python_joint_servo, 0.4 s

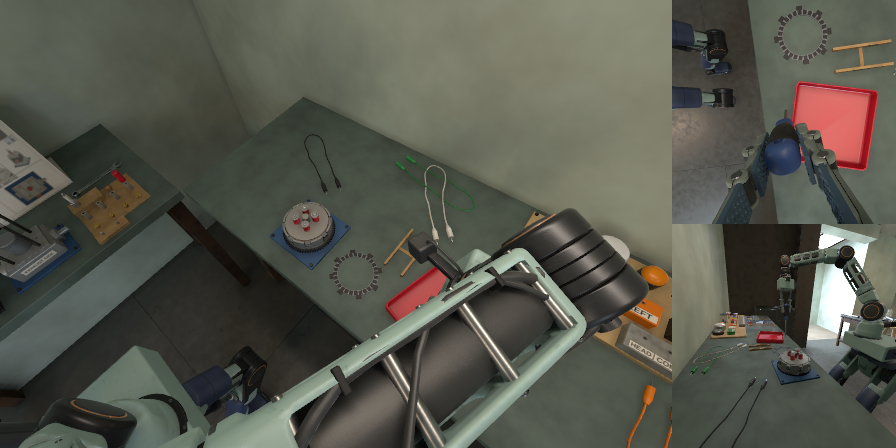R joints 65 33 48 80 -14 82 -117, 468 -247 204, -2 20 -98, 99 15 1, 31. Torso joints 301. Base. Camera 316 -253 689, 35 41 -84, 66 -75 -9
arm.servo_j([1.140, 0.585, 0.838, 1.393, -0.247, 1.432, -2.050])
arm.gripper.move(0.031)
torso.move(0.301)
base.move(0.000, 0.000, 0.000)

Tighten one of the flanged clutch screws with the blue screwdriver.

arm.servo_j([1.052, 0.488, 0.961, 1.478, -0.249, 1.412, -2.064])
arm.gripper.move(0.023)
